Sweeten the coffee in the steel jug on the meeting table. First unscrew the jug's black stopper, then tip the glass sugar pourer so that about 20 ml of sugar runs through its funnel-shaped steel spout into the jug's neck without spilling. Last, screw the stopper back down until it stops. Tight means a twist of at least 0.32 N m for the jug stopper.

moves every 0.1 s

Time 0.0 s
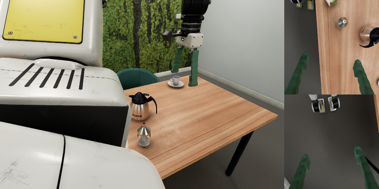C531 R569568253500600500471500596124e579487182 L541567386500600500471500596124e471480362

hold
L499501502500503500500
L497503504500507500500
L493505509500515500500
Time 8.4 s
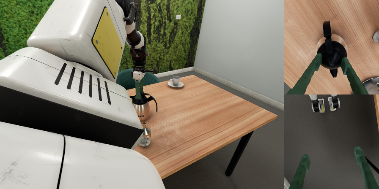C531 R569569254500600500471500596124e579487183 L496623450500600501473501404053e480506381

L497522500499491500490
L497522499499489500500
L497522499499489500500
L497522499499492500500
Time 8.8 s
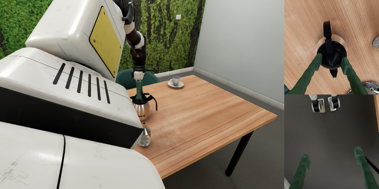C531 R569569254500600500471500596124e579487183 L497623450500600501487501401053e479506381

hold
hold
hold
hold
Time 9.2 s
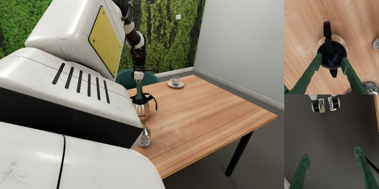C531 R569568254500600500471500596124e579487183 L497623450500600501488501401053e479506382

L496524499
L496527499
L496530499
L495532499
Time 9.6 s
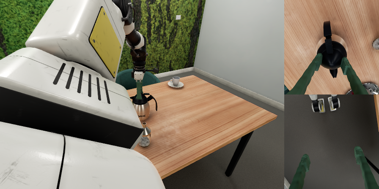C531 R569568254500600501471499596124e579487184 L497623450500600501488501401053e479506382

L495532499499498501500
hold
L495533499499497501500
L495533499499496501500
L495533499499495501500
L495533499499495501500
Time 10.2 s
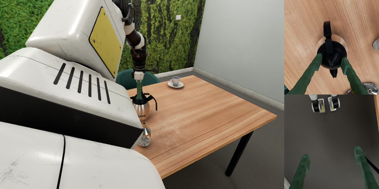C531 R569569254500600501471499596124e579487184 L497623451500600501490501401052e479507383

L495533499499495501500
L495533499499495501500
L495533499499494501500
L495533499499494501500
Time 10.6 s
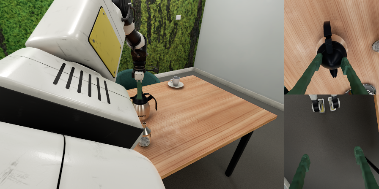C531 R569568254500600501471499596124e579487184 L497623450500600501494501400052e479507383

L495533499499494500500
L495533499499493500500
L495533499499492501500
L495533499499493501500
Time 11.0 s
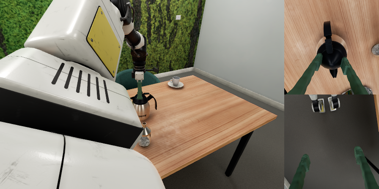C531 R569568254500600501471499596124e579487184 L497623451501600501500501400052e478507383

L495533499499494501500
hold
hold
L494535499
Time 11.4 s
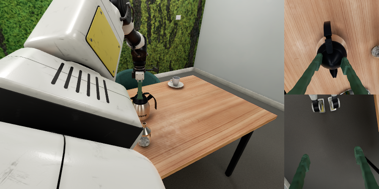C531 R569568254500600501471499596124e579487184 L497623451501600501504501400052e478507383

L494537499
L494539499
L493540499
hold
L493540499499497501500
L493540498499496501500
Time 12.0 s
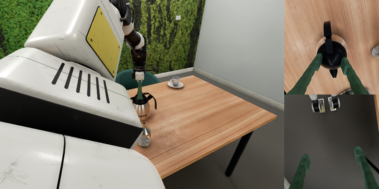C530 R569568254500600501471499596124e579487184 L497623451501600501504501400052e478507383

L493540498499495501500
L493540499498494501500
L494540499498494501500
L494540498499494501500
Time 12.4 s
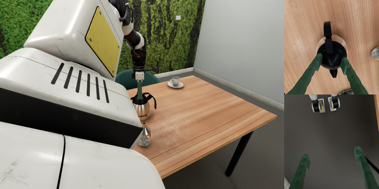C530 R569568254500600501471499596124e579487184 L497623451501600501508501400052e477507384

L494540498498494502500
L494540498498495502500
hold
hold
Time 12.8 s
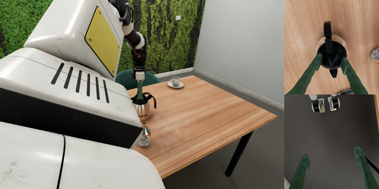C530 R569568254500600501471499596124e579487184 L497623451501600501511501401052e477507384

L495529499499498501500
L497519500500500500510
L498513500
L500509500500500500518
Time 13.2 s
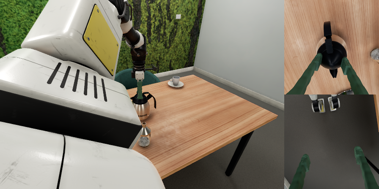C531 R568568254500600500471500596124e579487182 L497623449501600501510501401059e476505381

L500504501
L500500500500499500540
L500498500500499500540
L500496500500500500540
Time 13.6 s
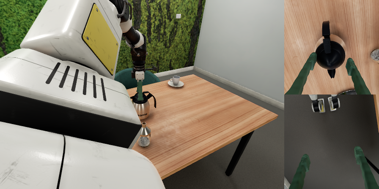C531 R568568253500600500471500596124e579487182 L497623449501600502511502401091e476504380

L499497499500500500531
L499500500
L500504500499499501500
L500508500
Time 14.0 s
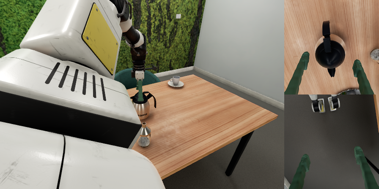C531 R569568253500600500471500596124e579487182 L497623449501600501511501401122e476505380

L500513500499498501500
L501516500
L500517500
L500516501
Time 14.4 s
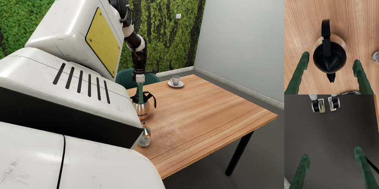C531 R569568253500600500471500596124e579487182 L497629449500600500513500401122e477509382

L501513500
L501508500500499500500
L500504500
L500501500500500500500
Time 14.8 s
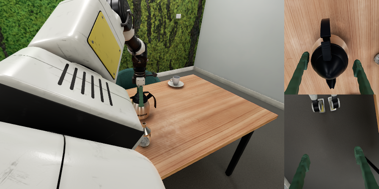C531 R569568253500600500471500596124e579487182 L497633449500600500514500401122e477512383

L500500500
L500500500500500500460
L500500500500500500460
L500500500500500500460
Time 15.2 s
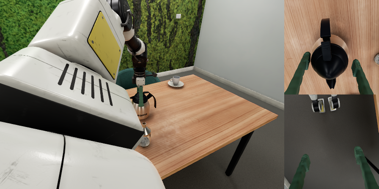C531 R569568253500600500471500596124e579487182 L497633449500600500514500401115e478512383

L500500500500500500460
L500501499500500500460
L500501500500500500490
L500501500500500500490
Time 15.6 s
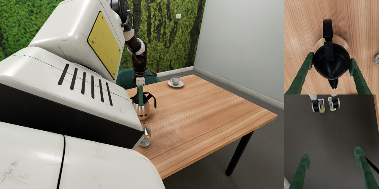C531 R569568253500600500471500596124e579487182 L497633449500600500514500401096e478512383

L500501500500500500490
hold
hold
hold
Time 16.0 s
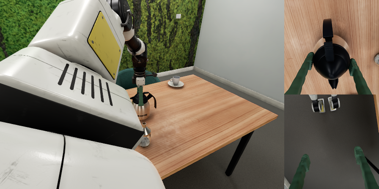C531 R569568253500600500471500596124e579487182 L497633449500600500514500401096e478512383

hold
hold
hold
hold
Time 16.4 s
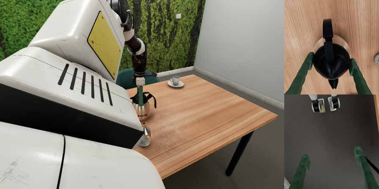C531 R569568253500600500471500596124e579487182 L497633449500600500514500401096e477512383

hold
R499503504502502500460 L500500500
R498506509504505501460e502501498 L501497500500501500500
R497512517507509501460e502500496 L503494498500503500500
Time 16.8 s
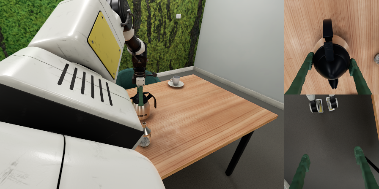C531 R568570255500600503474497597124e580488181 L497633449500600500513500401096e477511383

R495516523510513501500e507507497 L508490494500506500500
R493521528512517502460e516520499 L515486488500512500500
R493523531515519504460e521527500 L522485483500517500500
R494524533516520505470 L527484478500521500500
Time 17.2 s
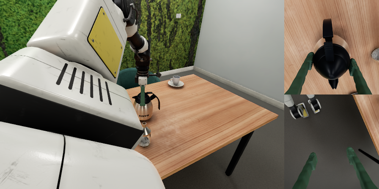C531 R565578267499598519498481598083e585494181 L502630444500600500497500400096e481507380

R493524534516520506500 L530486475500524500500
R491525535515520507500 L531490474500525499500
R492524535515519508500 L530492474499526500500
R492524535516518509500 L530491474499526500500e518490489
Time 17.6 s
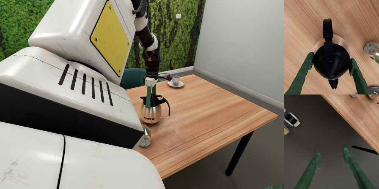C531 R562589282498592539528463588060e592508184 L515627433500600500460500408096e490500374

R493524534516518510500 L531491474500525500500e510491491
R493524533515518511500 L529491472500525499500e505491493
R492524534515517511500 L527492471499525499500e503492494
R492524534516516512500 L523495469499525499500e501494496
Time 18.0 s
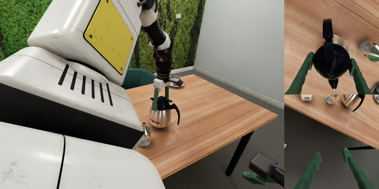C531 R559599297497581559556453568060e597525188 L528625422499600500428500430096e494496371

R492524534516516514500 L521496467499525499500e499494496
R493524534515515515500 L518497464499526499500e497494497
R492523534515514515500 L516498462499526500500e496497499
R492523534515513515500 L514499462499525500500e496498500
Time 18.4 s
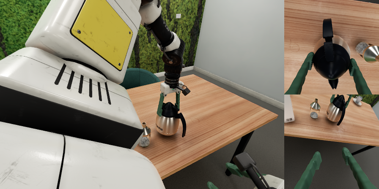C531 R555609313496566575579456543060e599548191 L536626407499600500407499463096e493494369

R492524534515513516500 L514499462499525499500e497500501
R493524534515512517500 L514499462499525499500e497501502
R492524533515511518500 L514500462499525500500e499505504
R493523533516510518500 L513501466499523500500e502506503
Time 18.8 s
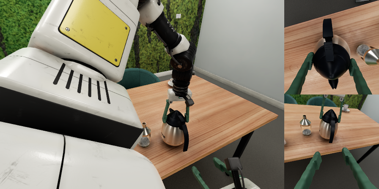C531 R553618326496551586593469522060e595575193 L542627393500600500400500495096e493494370

R493524533516509518500 L511503471498519499500e503507503
R494521529514507517500 L508505479499514499500e502510506
R494518525512506514500 L505506486499509500500e504509505
R496513518509504510500 L501506494499504500500
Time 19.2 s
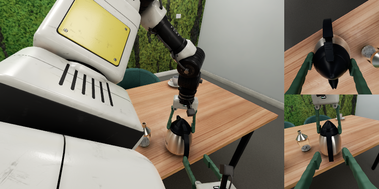C531 R550628340497530595600494505060e584596196 L546631382499600500403500523096e494498372

R497508510506502506500 L500504498
R499503504503501503500 L500501499
L500499499
hold
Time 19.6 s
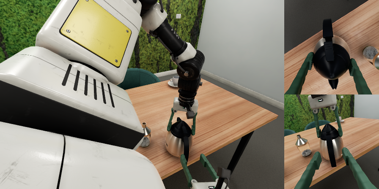C531 R549631343497525597600500503060e580601197 L547633381500600499403500524096e495499373

hold
R500501505500500500480 L500503500501500500521
R499503511
R498505519
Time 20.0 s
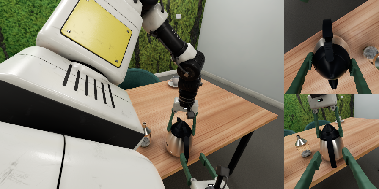C531 R549631345497524597600500503060e579601199 L547633382500600500403500524098e496499373

R498507525 L499501500
R498506527 L499497500
R498506525 L499493500
R498505520 L499489499
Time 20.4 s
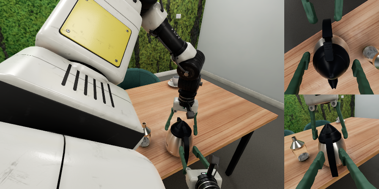C531 R548634357497524597600500503040e572601208 L546632381500600500403500524117e495499372

R499504515 L500486499500497500500
R500502510 L500485499500490500500
R500502506500500499460 L499487500500482500500
L499491500500474501500
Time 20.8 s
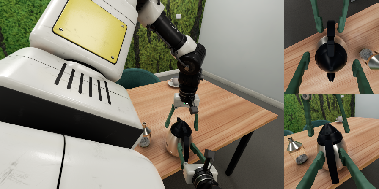C531 R548635362497524597600500504040e568600213 L546626381500600500400500509117e491496372

R500500501500500500500 L500493500500468501500
L501494500500465500500
L500494500500465500500
L500495500500470500500
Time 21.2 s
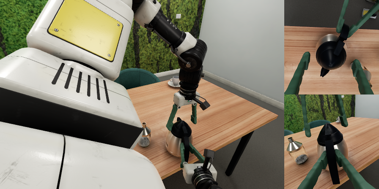C531 R547635362497524597600500504014e568600213 L546624381500600500406500466117e489497373

L500495500500477500471
L500497500500486500500
L500499500500494500500
hold
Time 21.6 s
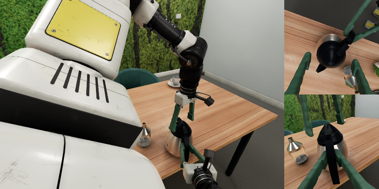C531 R548635362497524597600500504013e568600213 L546622381500600500420500440106e487497374

hold
L500500500500500500500
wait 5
L500499499
hold
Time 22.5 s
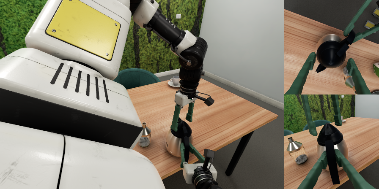C531 R548635362497524597600500504013e568600213 L546622381500600500420500440088e487497374

hold
hold
L501501500500500500482
L501502500
L501503500
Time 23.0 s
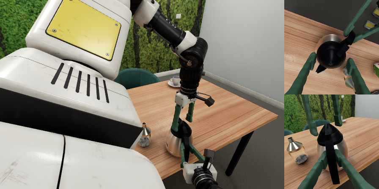C531 R548635362497524597600500504013e568600213 L546623381500600500420500440080e488497374

L501503500501500500500
hold
hold
L500500500
L500500500500500500482
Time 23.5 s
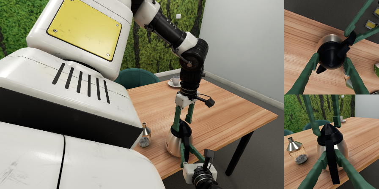C531 R548635362497524597600500504013e568600213 L547623381500600501420500440070e488498374

hold
hold
hold
hold
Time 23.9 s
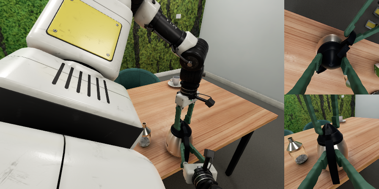C531 R548635362497524597600500504013e568600213 L547623381500600501420500440054e488497374

hold
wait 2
L500505500500500500495
L500510500500500500490
L500514500499500500490
